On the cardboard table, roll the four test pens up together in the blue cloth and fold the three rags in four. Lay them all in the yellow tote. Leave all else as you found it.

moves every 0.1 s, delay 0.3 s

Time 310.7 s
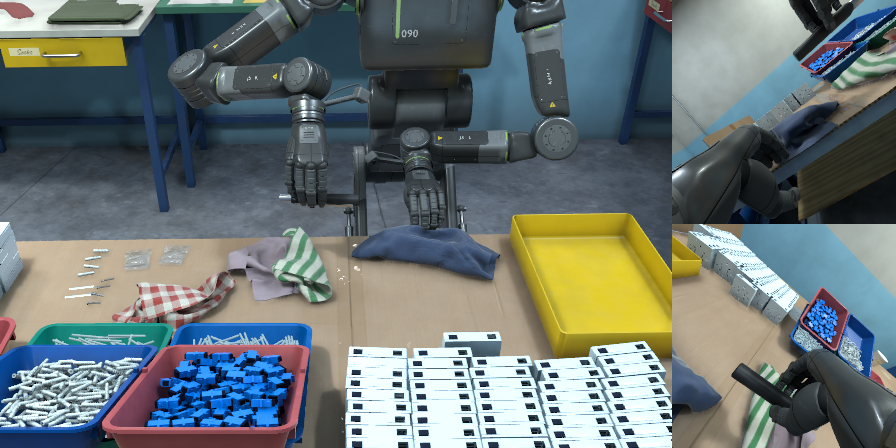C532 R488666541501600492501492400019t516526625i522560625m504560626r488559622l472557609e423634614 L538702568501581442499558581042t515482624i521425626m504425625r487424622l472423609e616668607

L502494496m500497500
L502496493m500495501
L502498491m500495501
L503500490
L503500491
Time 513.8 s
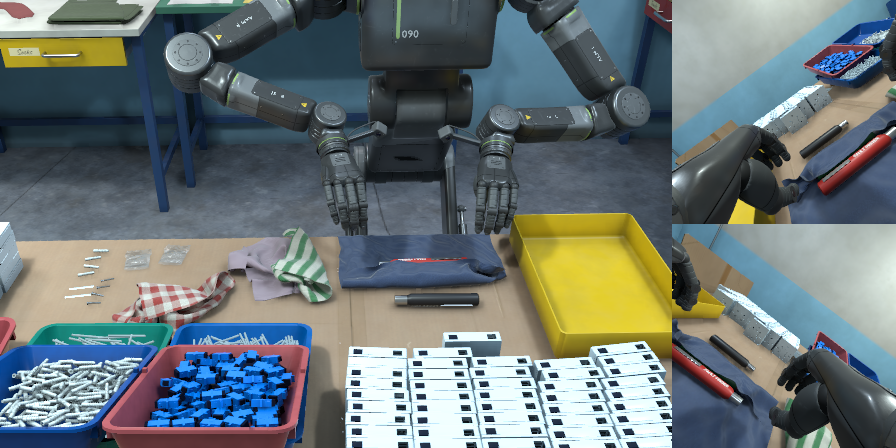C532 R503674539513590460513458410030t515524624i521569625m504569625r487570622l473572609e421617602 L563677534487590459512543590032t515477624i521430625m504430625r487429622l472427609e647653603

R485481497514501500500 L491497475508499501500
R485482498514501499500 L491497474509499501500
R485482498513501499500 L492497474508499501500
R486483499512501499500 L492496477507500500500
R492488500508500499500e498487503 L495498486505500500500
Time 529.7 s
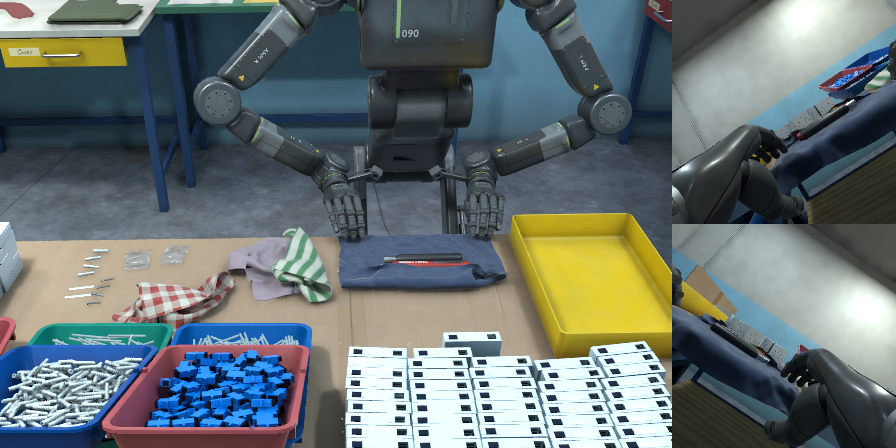C532 R506703561516564425507423436062t515509624i521585625m504585625r487586621l472588609e433645610 L568704562486564424505577564062t515492625i521415625m504415625r487414622l472412610e648661625

R500494497 L500494498t501492500i500504500m500502500
R500493500t500505500i500496500m500495500r500495500l500496500 L500493501t500495500i500505500m500505500r500505500l500503499
R500493501t501506500i500497500m500499500r500494500l500494500 L500493502i500502500m500502500r500507500l500507499
R500494503t500502500m500499500r500498500l500499500 L501493503t500493499i500505500m500504500r500508500l500507500
R500494504t500503500i500498500m500499500r500496500l500497500 L501493503t500499500i500501500m500501500r500503500l500501500
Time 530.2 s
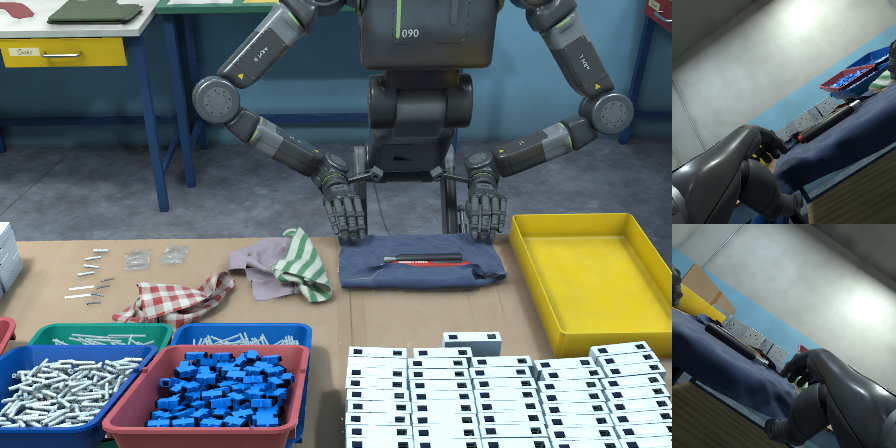C532 R506700559516564425507423436059t515510624i521584625m504583625r487584622l473586610e432644609 L568701560486564424505577564054t515486625i521418625m504417625r487416622l472414610e648660624

R500495505t500508500i500495500m500497500r500496500l500496500 L501494504t500495500i500504500m500502500r500504500l500503500
R500496505t500504500m500495500r500495500l500497500 L500494505t500498500i500504500m500504500l500503500
R500497506t500504500i500495500m500495500l500497500 L500495506m500505500
R500497506t500501500i500496500m500495500r500498500 L500496507t500501500i500501500m500502500l500502500
R500497505t500503500i500498500m500499500r500497500l500496500 L500497505t500495500i500503500m500501500r500504500l500504500
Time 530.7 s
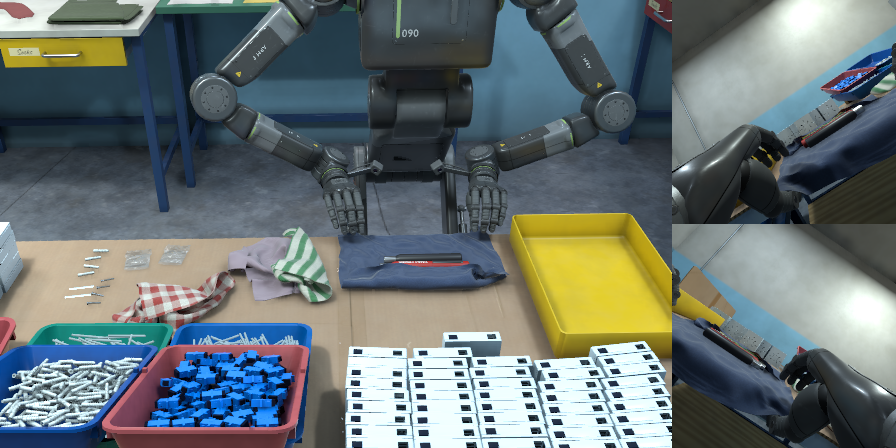C532 R506698562516564425507423436045t515518624i521577625m504579625r487576622l472579610e431643610 L568698562486564425505577564044t515481624i521424625m504422625r487425622l472422609e649660625

Rt501510499i500495500m500498500r500496500l500496500 Lt500499500i500501500m500502500r501500500l500501500
Rt500501500i500499500m500499500r500498500l500498500 L501499500t500495499i500503499r500504500l500504500
Rt500497500r500502500l500501500 Lt500502500i500499500r500498500l500498500
Ri500502500
hold
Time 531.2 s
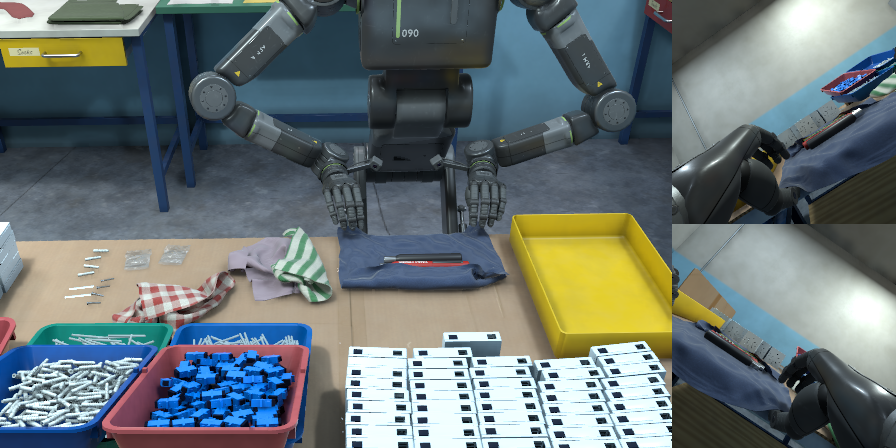C532 R506697564516564425507423436034t516525624i521572625m504575625r487572622l472575610e431643611 L568697564486564424505577564038t515479624i521427625m504425625r488427622l472425609e650660626

hold
R501501500t500501500i500499500m500499500r500498500 L500501500t500498500i500502500m500502500r500502500l500502500
R501502501t500505500i500495500m500495500r500495500l500497500 L500502500t500495500i500505500m500505500r500505500l500505500
R501503502r500495500 L500503501m500505500r500505500
R500502502t500506500i500494500m500494500r500495500l500494500 L500503501t500496500i500505500m500505500r500505500l500505500
R500502502i500495500m500495500r500495500l500491500 L500503502t500496500i500505500m500505500r500505500l500505500
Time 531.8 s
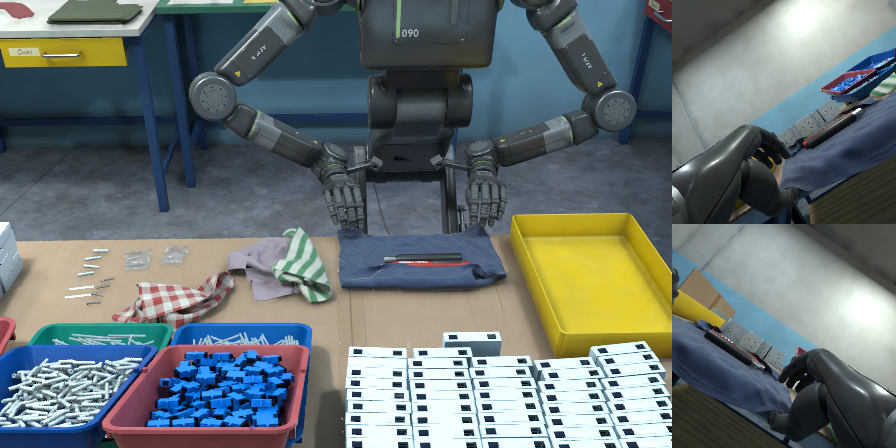C532 R506697564516564425507423436037t515521624i521573625m504573625r487573622l472576610e431643611 L568697565486564424505577564036t515479624i521428625m504428625r487427622l472426609e650660626

R500503502t500505500i500495500m500493500r500495500l500494500 L500503502t500494500i500505500m500505500r500505500l500505500
R500503502t500508500i500495500m500495500r500495500l500494499 L500503502t500496500i500505500m500505500r500505500l500505500
R500503502t500505500i500495500m500495500r500495500l500494499 L500502501t500494500i500505500m500505500r500506500l500505500
R500502501i500495500m500495500r500495500l500494500 L501502502i500505500m500505500r500506500l500505500
R500502501t500503500i500495500m500495500r500495500l500495500 L501502502t500496500i500505500m500505500r500506500l500505500
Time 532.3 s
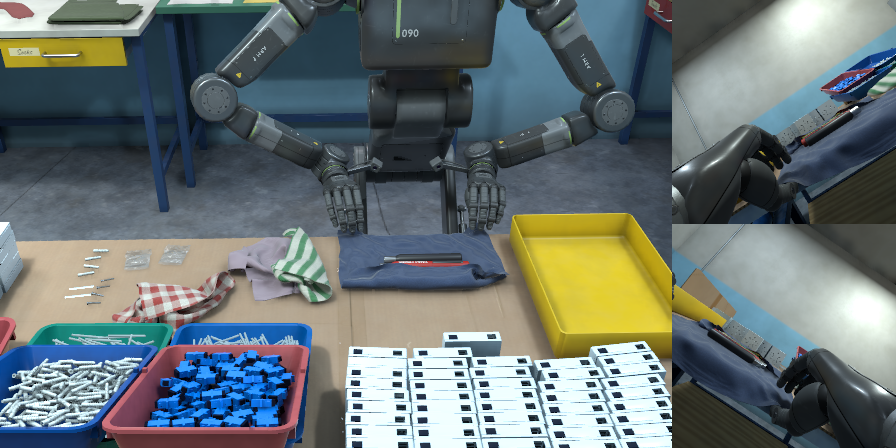C532 R506699565516564425507423436018t515531624i521563625m504563625r487564622l472565609e431644612 L568699566486564424505577564020t515471624i521436625m504436625r487436622l472434609e649660627

R500502501i500495500m500495500r500495500l500495500 L501503502t500496500i500505500m500505500r500506500l500506500
R500503502t499504500i500495500m500495500r500495500l501495500 L500503501t500496500i500506500m500505500r500506500l500506500
Rt499504500i500495500m500495500r500495500l501495500 Lt499495500i500506500m500505500r500506500l500506500
Rt500504500i500495500m500501500r500495500l500495500 Lt499495500i500506500m500505500r500506500l500506500
Rt500504500i500494500m500502500r500495500l500495500 Lt500495500i500506499m500506500r500506500l500506500
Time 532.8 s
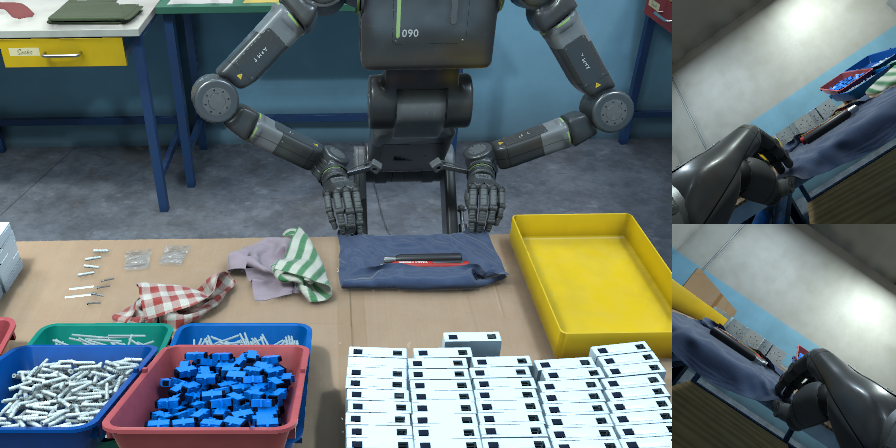C532 R506700566516564425507423436007t515535624i521557626m504557625r487557622l472557609e432645612 L568700567486564424505577564007t516465624i521443626m504443626r487445622l472442609e649660627

Rt500504500i500494499r500494500l500495500 Lt500495500i500506499m500506500l500505500
Rt500505500i500494499r500494500 Lt500494500m500506500
Rt500506500 Lt500492499m500504499
Rt500507500 Lt501493498i499504499
Rt501507498m500498500 Lt502486495i498508497m500505497
